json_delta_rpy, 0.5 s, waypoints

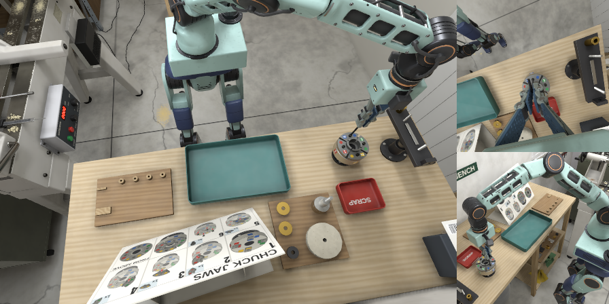R 426 448 179, 1 -1 -100, 8 100 -1, 4. Base. Camera 740 9 809, -41 5 -91, 16 99 -2

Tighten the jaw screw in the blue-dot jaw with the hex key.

{"arm": {"position": {"x": 0.4, "y": -0.3, "z": -8.7}, "rotation": {"roll": 0.2, "pitch": 0.4, "yaw": 16.2}, "grip": 0.00}}
